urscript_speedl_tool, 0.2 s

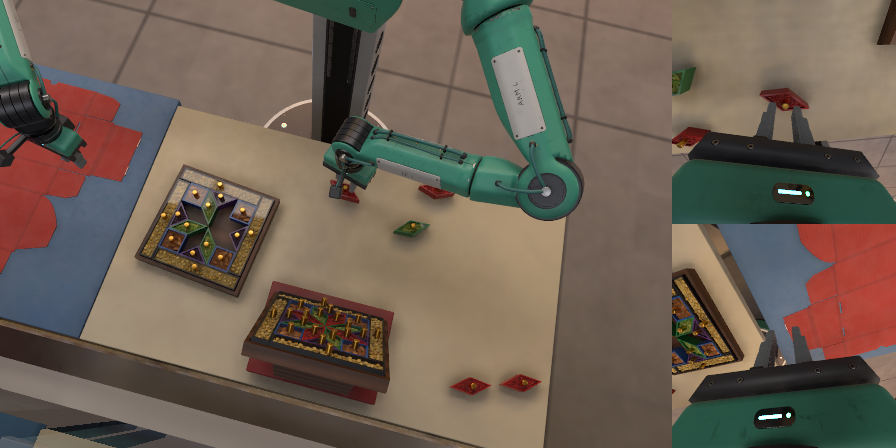R -514 987 487, 0 100 0, -91 0 42, 24. L 82 1072 481, 1 100 0, -85 1 53, 24. Base. Camera 1139, 5 94 33, 100 -5 0

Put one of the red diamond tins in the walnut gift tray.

speedl(in_tool([0.000, 0.000, 0.000, 0.00, 0.00, 0.00]), a=5) # right
rq_move(200) # right
speedl(in_tool([-0.011, 0.005, 0.041, 0.00, 0.00, 0.00]), a=5) # left
rq_move(200) # left
set_base([0.000, 0.000, 0.00])
